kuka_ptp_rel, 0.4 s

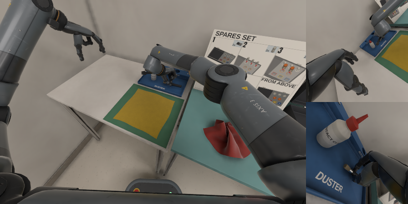R joints 87 16 -85 38 -132 88 -115, 699 -95 773, -15 -44 -89, 87 -48 9, 1, tips 16 34 124, 25 60 125, 6 44 73, -13 40 66. L joints 50 64 -15 95 83 -88 -6, 627 303 1000, 0 0 -100, -79 62 0, 87, tips 17 5 124, 28 -99 124, 6 -99 125, -13 -40 67. Torso joints 505. Base. Head 2 50. Camera 127 3 1255, 64 2 -77, 3 -100 0

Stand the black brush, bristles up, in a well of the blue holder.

R: PTP_REL {A1 0.73, A2 0.82, A3 0.09, A4 1.16, A5 0.45, A6 0.80, A7 -0.14}
R: GRIP(0.5)
R: SET_thumb({thumb_x 0.3, thumb_y -3.9, thumb_z 1.6})
R: SET_index({index_x 0.8, index_y 4.1, index_z 1.7})
R: SET_middle({middle_x 0.0, middle_y 0.1, middle_z -3.7})
R: SET_ring({ring_x -0.1, ring_y 0.1, ring_z -2.7})
L: GRIP(87.5)
